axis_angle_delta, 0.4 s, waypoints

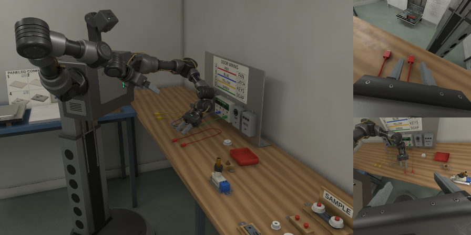R 375 -86 1209, 22 76 -61, 95 -31 -5, 110. L 365 265 871, -39 -77 -51, -89 45 0, 42. Base. Camera 1073 -1231 1568, -41 84 -35, 90 43 -2

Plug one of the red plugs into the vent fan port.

right position: 0.0 0.0 0.0
left position: -1.6 -3.5 -3.5; rotation: 0.04 0.04 1.00 2.2
base: 0.0 0.0 0.0
